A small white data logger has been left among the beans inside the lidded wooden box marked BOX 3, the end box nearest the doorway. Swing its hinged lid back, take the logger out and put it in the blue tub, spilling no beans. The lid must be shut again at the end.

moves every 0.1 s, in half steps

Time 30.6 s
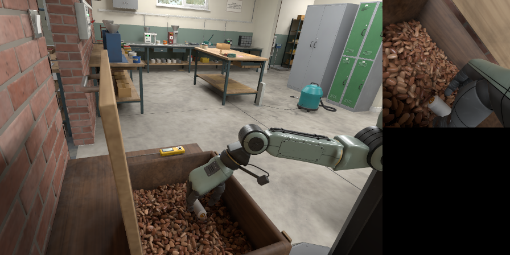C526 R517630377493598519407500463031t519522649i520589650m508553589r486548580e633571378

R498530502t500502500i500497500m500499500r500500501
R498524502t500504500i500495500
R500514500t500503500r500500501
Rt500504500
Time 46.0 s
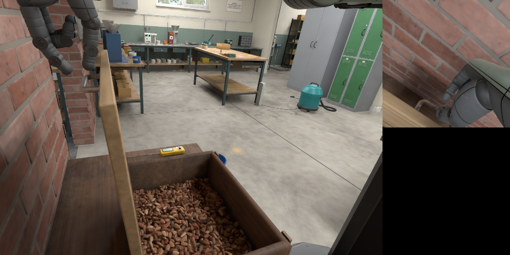C526 R453522346514599506407515466005t520539649i521574650m508552590r486549580e554481366

R497512503498500500500
hold
hold
R513500503
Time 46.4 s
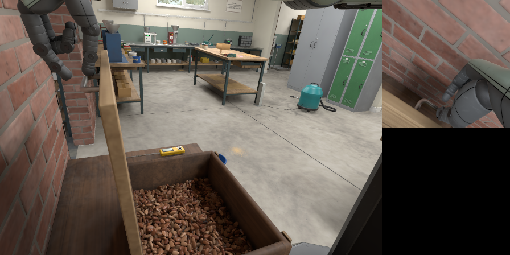C526 R452523346514599505407515466005t520539649i521574650m508552590r486549580e554481367

R528500508
R538508514
R545516517t500500501
R549522520t500503500i500496500
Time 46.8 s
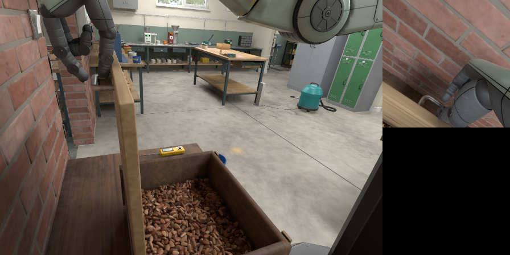C526 R460525349513599505407514466004t520540649i521574650m508552590r486549580e557498368

R551524519t500505500i500495500
R549520520t500506500
R549514518500500500500t500499500i501495500
R551512518t500506498i501492498m500500499r500500499
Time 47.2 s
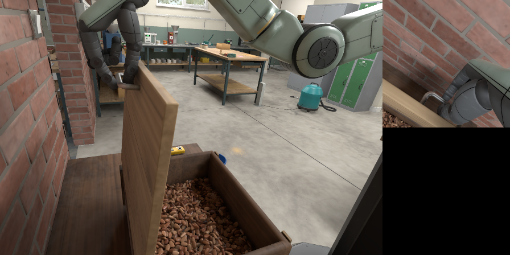C526 R470529353512599505407513466000t520545649i521570651m508552590r486549580e562513370

R551510519498500502500t502518493i504481492m500500496r500500496
R549510520t503530487i505472486
R549510518498500502500t503530486i505473485m500500496r500500496
R549506518499500504500i504473486m500500496r500500497
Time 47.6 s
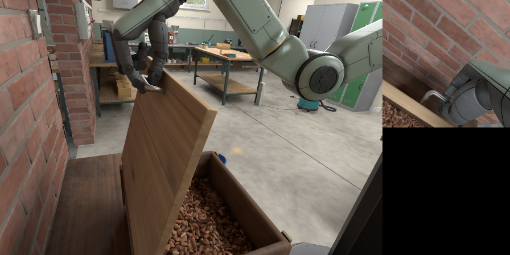C526 R481532357509599504407510466000t520551646i524563648m508552586r486549576e569526373

R551506518499500504500t503525488m500500496r500500497
R553508519497500505500m500500496r500500497
R560510522497500505500t504524489m500500496r500501497
R569518526497500507500
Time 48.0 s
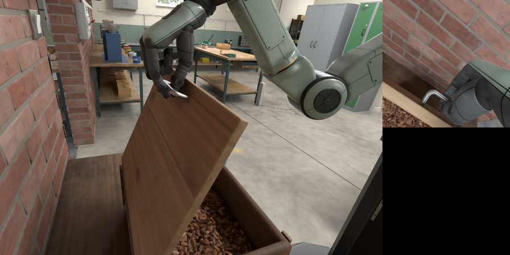C526 R493535361505600502406505466000t520551646i523563648m508552581r486549572e577537375

R576526528497498507500m500500496r500501497
R582536529495498507500
R584544531495500507500m500501497r500501497
R583552531497500507500
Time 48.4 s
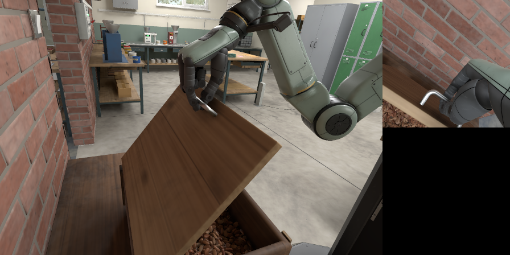C526 R510544367498600500406498466000t520551646i523563648m508553577r486550569e594553380

R580560528497500507500
R575566527497500505500
R569570526497498505500
R562574523499498504500
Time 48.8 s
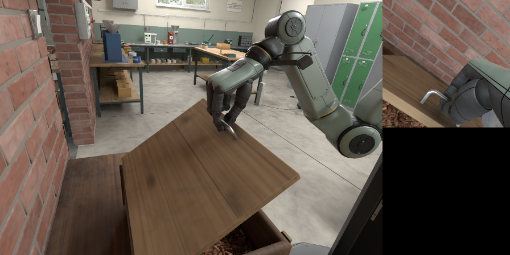C526 R525560373493600498406492466000t520552646i523563648m508553576r486551568e617565381

R558580520499500504500
R551586519
R547590516498500502500t504525488m500501500r500501499
R538590514499500504500
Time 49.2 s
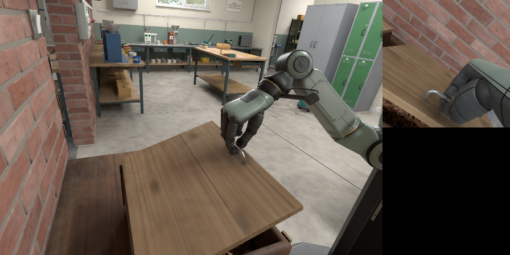C526 R536579377490599497406489466000t519552646i523563648m508554576r486551568e639572380

R529584512t501504499i500496498m500499512r500498511
R520568508t503515494i502484493m500498509r500497508
R511550506t504526488i504474487m500499503r500499503
R505532505500500502500m500500496
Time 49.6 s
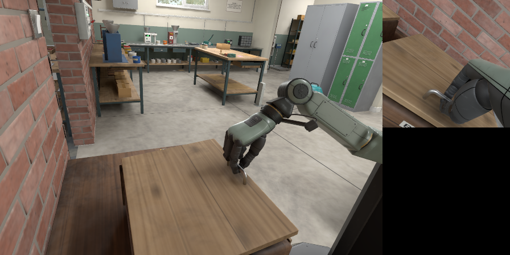C526 R540595378489599496407488466000t519553646i522564648m508552584r486549575e651573377

R503520503r500501497
R502514502m500500496r500501497
R502512502r500501497
R500510502m500500497r500501497
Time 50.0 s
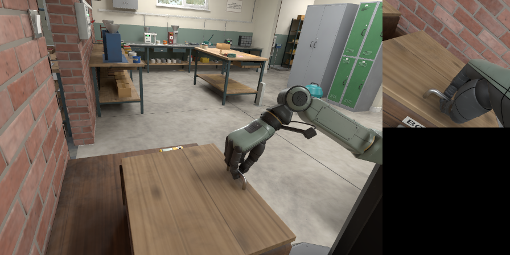C526 R541599379488599496407487466000t519553646i524564648m508552579r486550571e654573377

R500506502m500501498r500501497
R500502500m500501498
Rm500501498r500501499
hold
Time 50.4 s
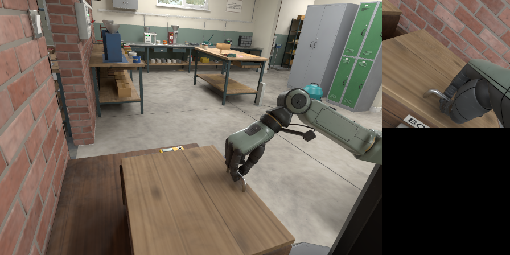C526 R541601379488599497407487466000t519553646i524563648m508554576r486551567e654573377

Rt502504499i500495498m500499512r500497511
Rt503513495i502486494m500499507r500499506
Rt502502499i500496498m500500507r500499507
Rt500494501i498504501r500500501
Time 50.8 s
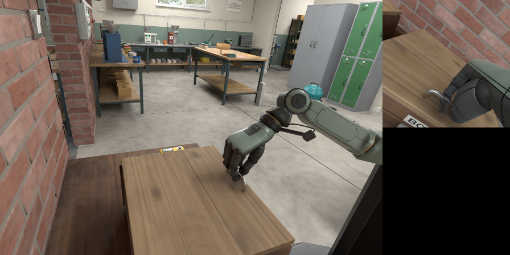C526 R541601379488599497407487466000t519551647i524564649m508553584r486550575e654573377

Rt500490501i497508501m500500504r500499503
Rt500488501i497512501m500500504r500499503
Rt500488501i498511501r500499503
Rt500493501i499506501m500500502
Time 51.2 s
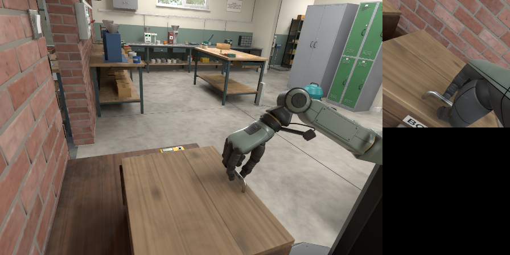C526 R541600379488599496407487466004t519540648i521574650m508553588r486549578e654573377

Rr500500501
Ri500499500
R502484502t501497500i500502500
R507460503t501500500i500500499
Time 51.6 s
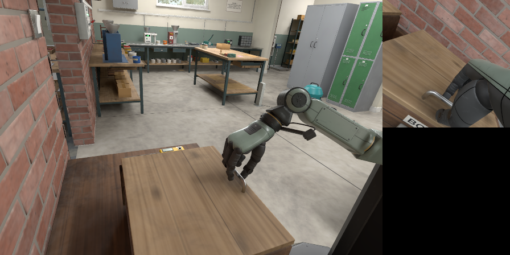C526 R541599379488599496407487466011t519535649i520577650m508553589r486549579e654573377

R507438503t500498500i500502500
R504422501t500495500i499505500
R500414500t500491500i499509500
R498416498t500489500i499511500
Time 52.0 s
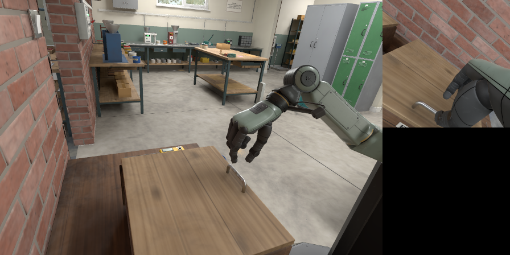C526 R542583379487599497407487466019t519530649i520582650m508553589r486549579e648573378

R495426497t500489500i499511500
R495438497t500489500i500511500
R496460499t500489500i500511500
R498484500t500489500i500511500
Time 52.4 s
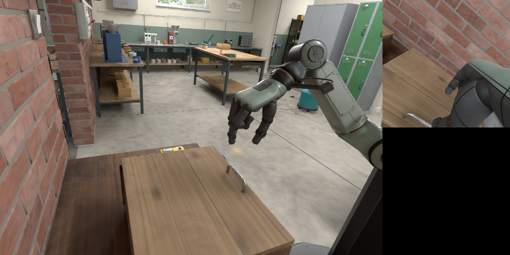C526 R541569379488599497407487466039t519516649i520597650m508553589r486549579e638572380

Rt500489500i500511500
Rt500488500i500511500
Rt500488500i500511500
Rt500488500i500511500
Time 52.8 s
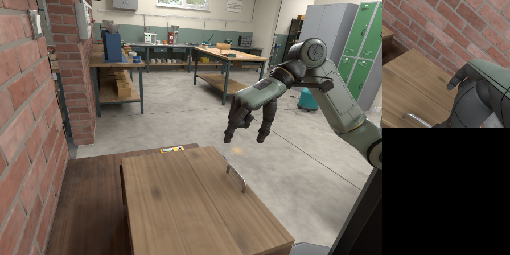C526 R541569379488599496407487466061t519502649i519611650m508553589r486549579e638572381

Rt500489500i500509500
Rt500490498i500509498
Rt500493498i500506498
Rt500496499
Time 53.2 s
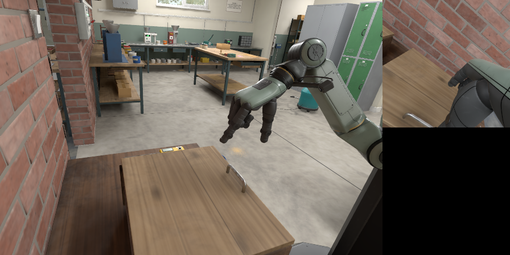C526 R541569379488599496407487466078t519489648i519620650m508553589r486549579e638572381

hold
hold
hold
hold
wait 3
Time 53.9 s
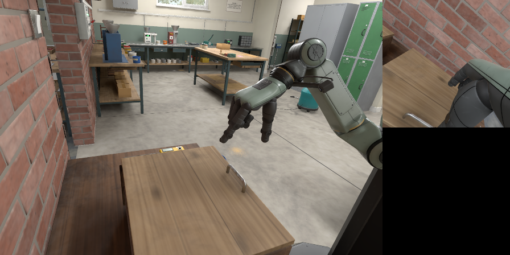C526 R541569379488599496407487466081t519487647i519621650m508553589r486549579e638572381

hold
hold
hold
hold
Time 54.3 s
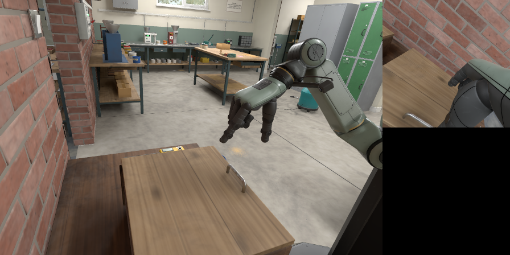C526 R541569379488599496407487466081t519487647i519621650m508553589r486549579e638572381

hold
hold
hold
hold
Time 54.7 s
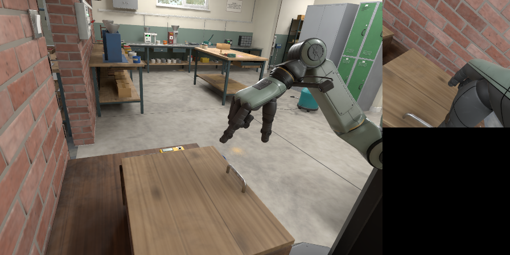C526 R541569379488599496407487466081t519487647i519621650m508553589r486549579e638572381

done
